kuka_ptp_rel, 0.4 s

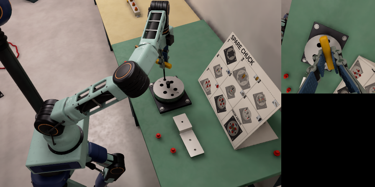R joints 9 62 89 82 118 -92 -67, 479 310 175, 0 1 -100, 64 77 1, 17. Torso joints 331. Base. Camera 416 -611 1015, -5 66 -75, 99 -6 -12

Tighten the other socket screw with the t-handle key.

PTP_REL {A1 -0.31, A2 -5.20, A3 -5.91, A4 0.15, A5 5.99, A6 4.36, A7 44.44}
GRIP(0.0)
SET_torso({t1 -1.9})
